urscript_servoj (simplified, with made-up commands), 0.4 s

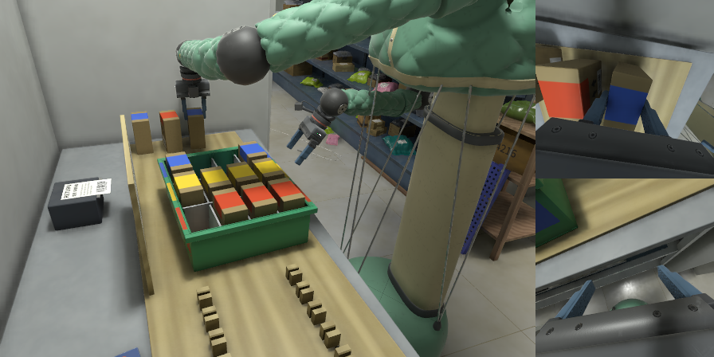R joints -32 11 -27 135 -22 -71 28, 382 -99 37, 57 0 -82, 0 -100 0, 110. L joints 70 -1 -95 77 71 -81 -6, 703 -278 118, 0 0 -100, -100 -7 0, 53. Torso joints 863. Base. Camera 681 1011 597, -16 -85 -50, -98 17 2
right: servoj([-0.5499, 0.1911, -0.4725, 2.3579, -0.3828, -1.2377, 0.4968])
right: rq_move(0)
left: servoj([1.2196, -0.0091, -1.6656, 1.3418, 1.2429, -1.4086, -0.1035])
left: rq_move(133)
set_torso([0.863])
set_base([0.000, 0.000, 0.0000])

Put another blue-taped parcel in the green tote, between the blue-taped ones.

left: servoj([1.2266, -0.0074, -1.6595, 1.3499, 1.2472, -1.4177, -0.1002])
left: rq_move(154)
set_base([0.000, 0.000, 0.0003])
